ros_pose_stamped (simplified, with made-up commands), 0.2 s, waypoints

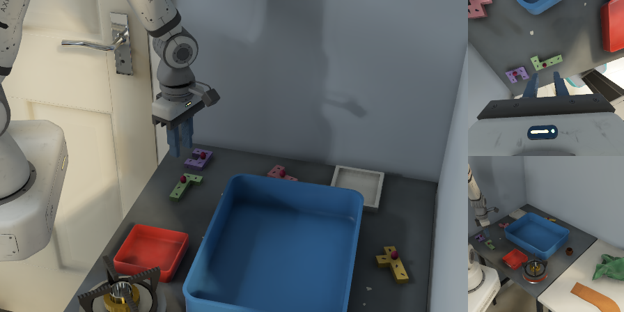R 410 129 887, 0 -1 -100, -62 -79 0, 30. Base. Camera 445 -1052 1672, 5 82 -57, 100 -6 0
pose: {position: {x: 0.4101, y: 0.1292, z: 0.8868}, orientation: {x: 0.945, y: -0.328, z: 0.003, w: 0.004}}
gripper: {position: 0.0305}
base: {forward: 0.0000, left: 0.0000, turn_left: 0.000}

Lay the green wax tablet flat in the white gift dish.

pose: {position: {x: 0.4101, y: 0.1432, z: 0.8575}, orientation: {x: 0.941, y: -0.338, z: 0.003, w: -0.001}}
base: {forward: -0.0001, left: 0.0000, turn_left: 0.000}
